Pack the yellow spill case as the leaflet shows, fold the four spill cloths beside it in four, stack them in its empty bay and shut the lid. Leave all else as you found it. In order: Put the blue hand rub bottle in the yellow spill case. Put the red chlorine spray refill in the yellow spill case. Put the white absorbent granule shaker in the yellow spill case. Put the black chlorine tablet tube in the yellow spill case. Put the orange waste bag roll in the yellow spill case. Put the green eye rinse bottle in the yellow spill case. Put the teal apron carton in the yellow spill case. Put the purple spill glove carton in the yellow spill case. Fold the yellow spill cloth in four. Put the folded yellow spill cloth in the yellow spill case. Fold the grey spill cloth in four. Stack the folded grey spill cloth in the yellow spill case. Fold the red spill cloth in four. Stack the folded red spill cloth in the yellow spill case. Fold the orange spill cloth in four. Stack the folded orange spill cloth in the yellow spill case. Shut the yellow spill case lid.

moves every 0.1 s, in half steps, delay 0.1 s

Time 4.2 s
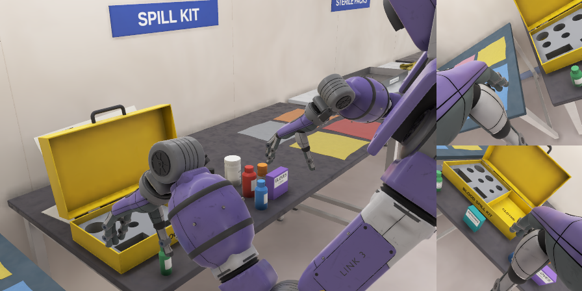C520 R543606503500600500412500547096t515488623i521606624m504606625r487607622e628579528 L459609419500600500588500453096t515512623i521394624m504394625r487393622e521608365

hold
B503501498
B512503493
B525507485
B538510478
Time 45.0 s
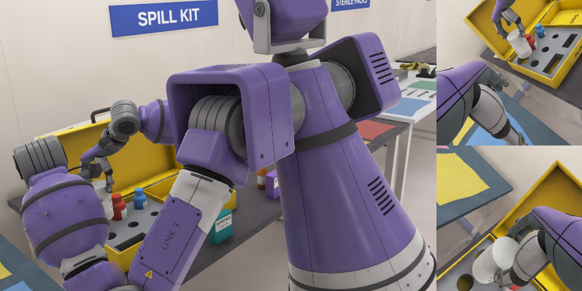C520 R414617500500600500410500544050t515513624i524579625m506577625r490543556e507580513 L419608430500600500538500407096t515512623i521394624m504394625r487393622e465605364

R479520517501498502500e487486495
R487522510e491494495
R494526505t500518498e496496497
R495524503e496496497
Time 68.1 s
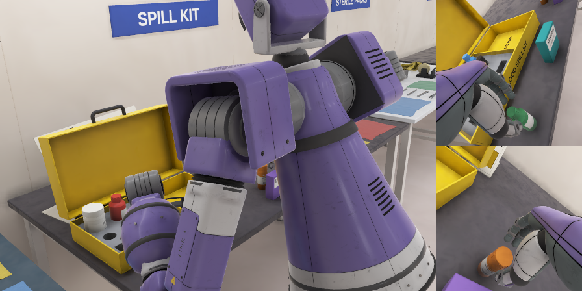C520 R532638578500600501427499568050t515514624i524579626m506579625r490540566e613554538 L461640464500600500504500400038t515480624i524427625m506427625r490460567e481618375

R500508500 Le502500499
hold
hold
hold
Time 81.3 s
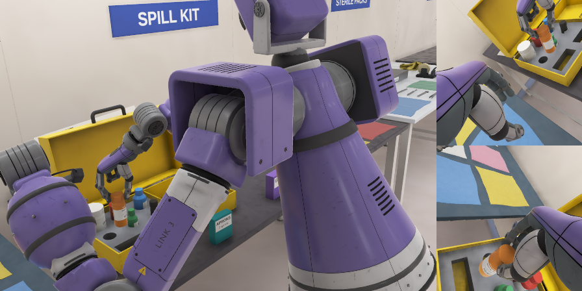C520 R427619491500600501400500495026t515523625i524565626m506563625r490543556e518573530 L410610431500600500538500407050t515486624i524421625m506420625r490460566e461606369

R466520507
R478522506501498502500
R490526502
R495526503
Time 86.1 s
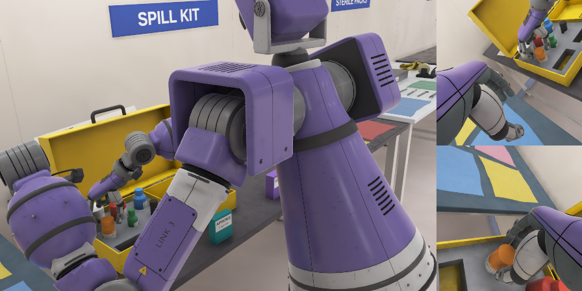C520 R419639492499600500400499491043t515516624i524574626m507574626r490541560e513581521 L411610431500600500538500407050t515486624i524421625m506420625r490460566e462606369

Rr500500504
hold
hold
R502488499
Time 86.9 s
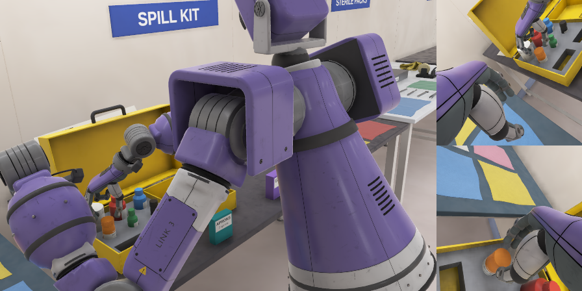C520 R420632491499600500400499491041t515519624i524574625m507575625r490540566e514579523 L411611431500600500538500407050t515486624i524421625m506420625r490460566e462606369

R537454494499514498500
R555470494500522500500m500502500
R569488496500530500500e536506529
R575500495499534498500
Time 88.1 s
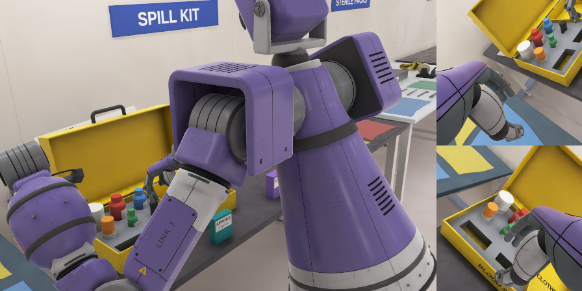C520 R462623489499600500413499550050t515515624i524579625m506579625r490540566e532584534 L411611431500600500538500407050t515486624i524421625m506420625r490460566e462606369

R569518510499522498500
R563522512501518497500
R560524514501514497500e540512510
R560526516500514500500e545510512
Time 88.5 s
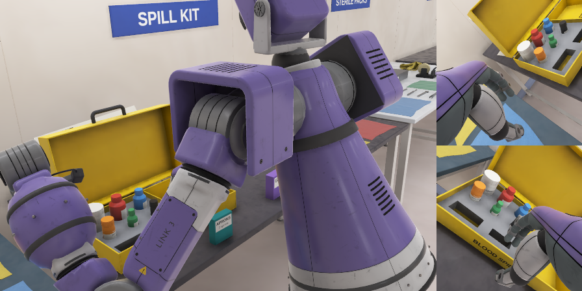C520 R476627491500600499422500563050t515515624i524579625m506579625r490540566e540589535 L411610431500600500538500407050t515486624i524421625m506420625r490460566e462606369

R559526517500514500500e549510510
R554528516499512498500
R547526515501510497500
R535526514
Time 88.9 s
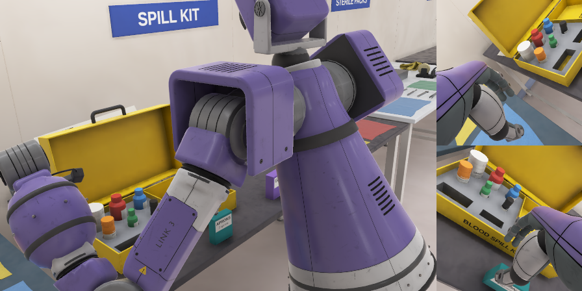C520 R488633494500600499428501570050t515515624i524579625m506579625r490540566e550591538 L411610431500600500538500407050t515486624i524421625m506420625r490460566e461606369

R526522512500504500500
R518522514
R515524513
R513526514
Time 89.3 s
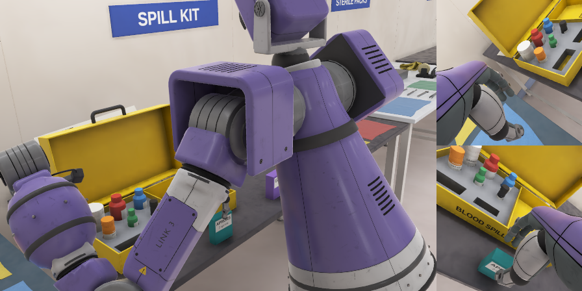C520 R493637497500600499430501572050t515515624i524579625m506579625r490540566e557592538 L411611431500600500538500407050t515486624i524421625m506420625r490460566e462606369

R513526514
R510522511
R506516508
hold
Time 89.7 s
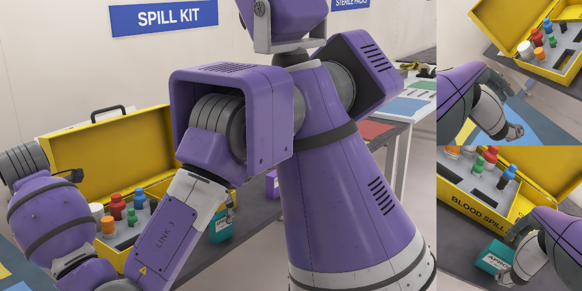C520 R495642500500600499430501572050t515515624i524579625m506579625r490540566e563592539 L411610431500600500538500407050t515486624i524421625m506420625r490460566e462606369

hold
R500500500
hold
Rt500504500i500497500m500497500
Rt500506500i500495500m500495500
Ri500495500m500495500
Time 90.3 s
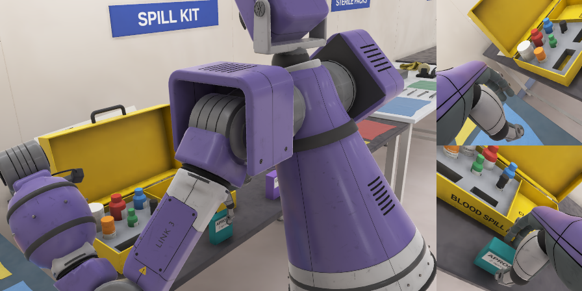C520 R496643500500600499430501572046t515516624i524578625m506578625r490540566e564592539 L411610431500600500538500407050t515486624i524421625m506420625r490460566e462606369

Rt500504500i500495500m500495500
Rt500504500i500495500m500495500
Rt500504500i500496500m500495500
Rt500504500i500496500m500495500
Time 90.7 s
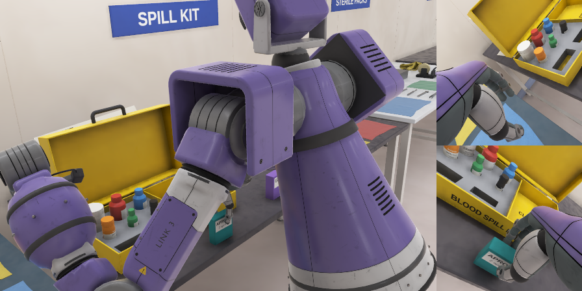C520 R496643500500600499430501572034t515522624i524571625m506571625r490540566e564592539 L411610431500600500538500407050t515486624i524421625m506420625r490460566e462606369

Rt500504500i500496500m500495500
Rt500505500i500496500m500495500
Rt500505500i500495500m500495500
Rt500505500i500495500m500495500
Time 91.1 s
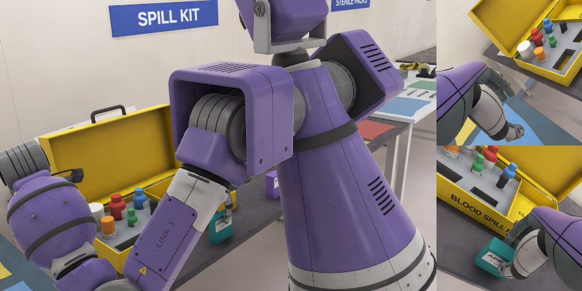C520 R496643500500600499430501572023t515527625i524566625m506565625r490540566e564592539 L411611431500600500538500407050t515486624i524421625m506420625r490460566e462606369

Rt500500499i500495500m501500500
Rt500504499i499499500m500499499
Rt501510497i499498499m500497498r500500498
Rt501511498m500496499r500500497
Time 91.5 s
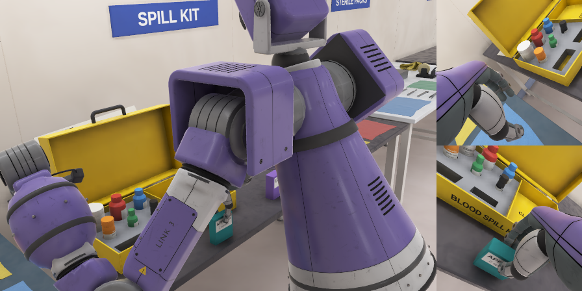C520 R496643500500600499430501572022t515527624i524564626m506564625r490540566e564592539 L411611431500600500538500407050t515486624i524421625m506420625r490460566e462606369

Ri500496499m500495499r500500497
Rr500500497
Rm499495498r500500497
Rr500500497
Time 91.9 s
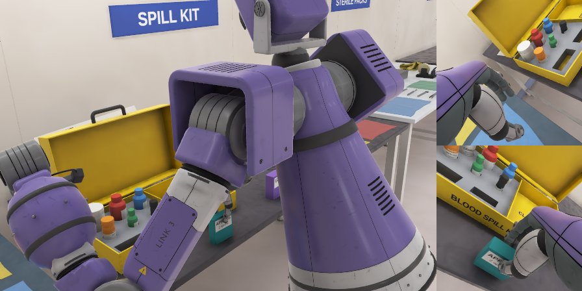C520 R496643500500600499430501572020t515529624i524564626m507564626r490540562e564592539 L411610431500600500538500407050t515486624i524421625m506420625r490460566e462606369

hold
Rr500501497
R500498500
R500490500e494492505
R498478501r500501499
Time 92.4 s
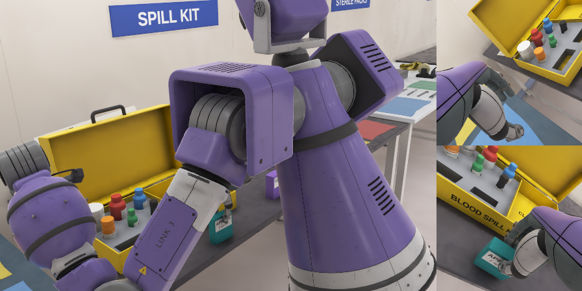C520 R496643500500600499430501572020t515529624i524564626m506563625r490541557e564592539 L411611431500600500538500407050t515486624i524421625m506420625r490460566e462606369

R494468501
R487460502
R477456502r500501499
R469454504
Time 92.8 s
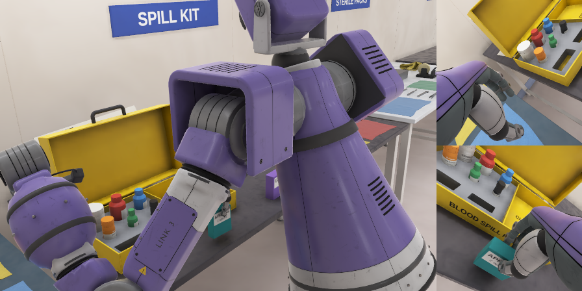C520 R494637500500600499430501572020t515529625i524564626m506563625r490542557e561590540 L411610431500600500538500407050t515486624i524421625m506420625r490460566e462606369

R463454506e461480505
R461456507e461478505
R455462508e459480502
R446472508500498500500
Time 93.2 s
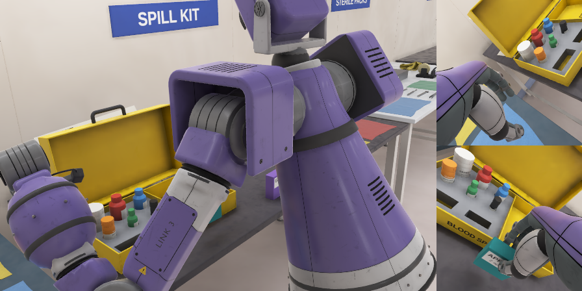C520 R487627501500600499430501571020t515529625i524564626m506563625r490543556e553586541 L411610431500600500538500407050t515486624i524421625m506420625r490460566e462606369

R437484508501496502500
R433494507501494502500
R429500509503494501500
R432500510503496501500
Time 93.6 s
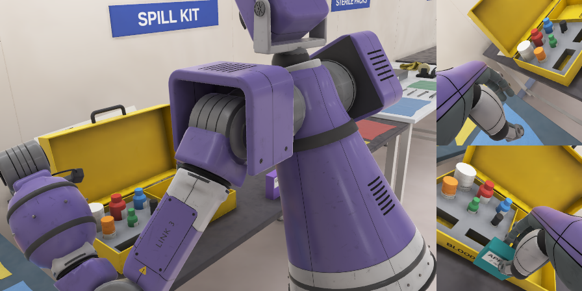C520 R474623503500600500428500570020t515529625i524564626m506563625r490543556e545584540 L411611431500600500538500407050t515486624i524421625m506420625r490460566e462606369

R435500508501496502500e463490491
R442502508501496502500e467490491
R459512506501496502500e479498492
R473518504
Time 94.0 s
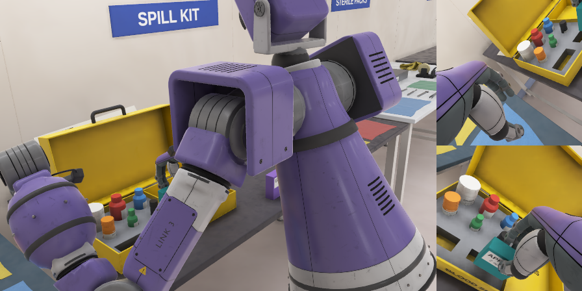C520 R461624505500600501426500567020t515529625i524564626m506563625r490543556e536582538 L411611431500600500538500407050t515486624i524421625m506420625r490460566e462606369

R485524501
R493526499
R500526500
R501520502
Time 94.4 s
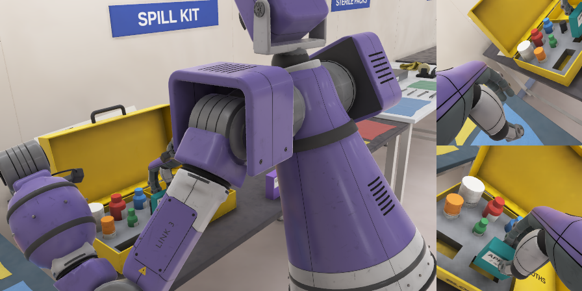C520 R457628505500600501425499567020t515529624i524564626m506563625r490543556e535584536 L411610431500600500538500407050t515486624i524421625m506420625r490460566e461606369

hold
hold
hold
R500500500
R502502499
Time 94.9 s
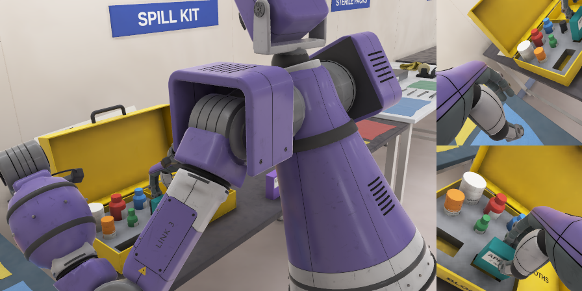C520 R457631506499600501425499567020t515529625i524564626m506563625r490543556e535585536 L411610431500600500538500407050t515486624i524421625m506420625r490460566e461606369

R502504499
R500508500
R500510500
R500510500
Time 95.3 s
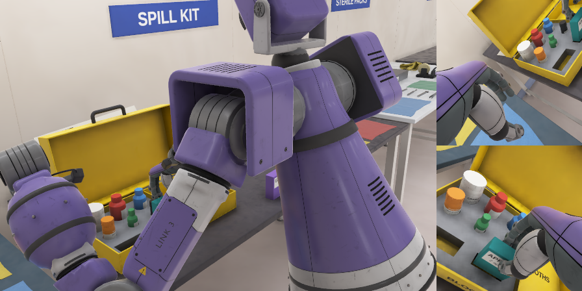C520 R457632506499600501425499567020t515529625i524564626m506563625r490543556e536586536 L411611431500600500538500407050t515486624i524421625m506420625r490460566e461606369

R500510500
R500512500
R500512500
R500510500
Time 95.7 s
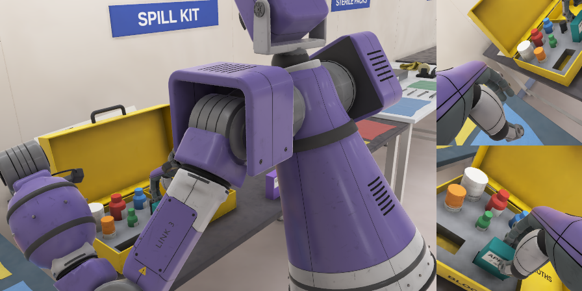C520 R457635506499600501425499567020t515529625i524564626m506563625r490543556e536587535 L411611431500600500538500407050t515486624i524421625m506420625r490460566e461606369

R500510500
R500510500
R500510500
R500512500
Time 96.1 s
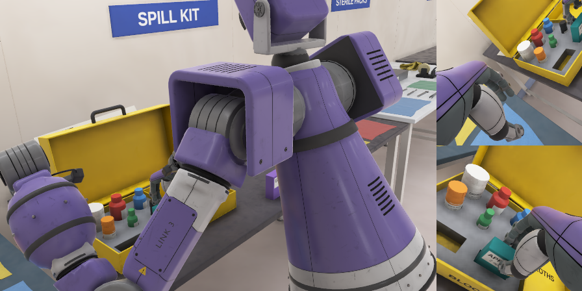C520 R457637506499600501425499567020t515529625i524564626m506563625r490543556e536588535 L411611431500600500538500407050t515486624i524421625m506420625r490460566e461606369

R500512500i499495498
R500510500
R500510500
R500510500
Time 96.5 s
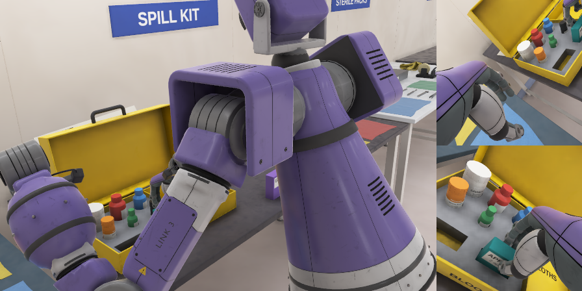C520 R457639506499600501425499567020t515529625i524563625m506563625r490543556e537589534 L411611431500600500538500407050t515486624i524421625m506420625r490460566e461606369

R500510500e500498500
R500510500
R500510500
R502512499
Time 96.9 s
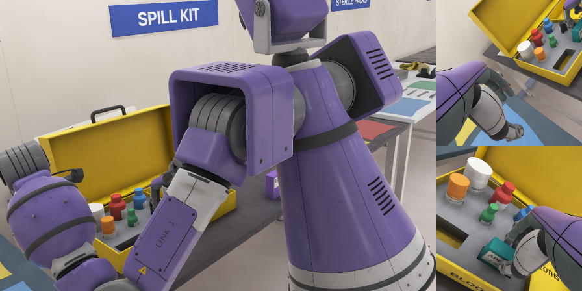C520 R457641506499600501425499567020t515529625i524563625m506563625r490543556e537589534 L411610431500600500538500407050t515486624i524421625m506420625r490460566e462606369

R500510500
R500500500
hold
hold
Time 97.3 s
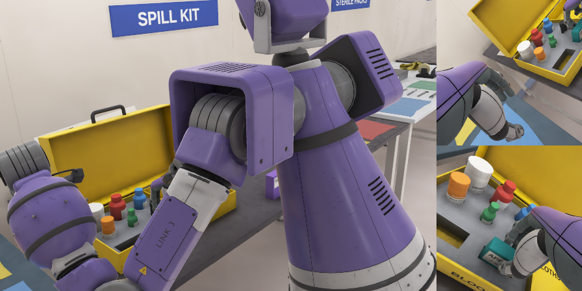C520 R457642505499600501425499567020t515528625i524563625m506563625r490543556e537590534 L411611431500600500538500407050t515486624i524421625m506420625r490460566e462606369

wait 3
Rt500507498i499497499m500497499
Rt500503500i500499500m500499500
Rt500499500i500501500m500501500
Rt500499500i500501500m500501500
Rt500498500i500502500m500502500
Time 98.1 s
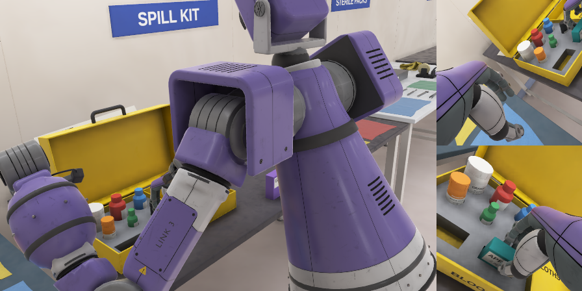C520 R457642506499600501425499567023t515527625i524565625m506564625r490543556e537590534 L411610431500600500538500407050t515486624i524421625m506420625r490460566e462606369

Rt500498500i500502500m500502500
Rt500495500i500505500m500505500r500500501
Rm500506500r500499505
Rt500498500i500504501r500497506
Rr500498507
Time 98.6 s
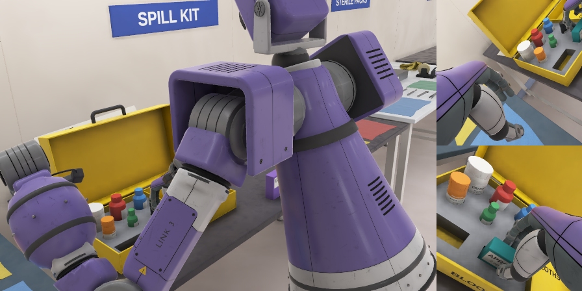C520 R457642506499600501425499567033t515522625i524570625m506570625r490542559e537590534 L411610431500600500538500407050t515486624i524421625m506420625r490460566e462606369

Ri500501500r500499505
hold
Rr500500502
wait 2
R502488499
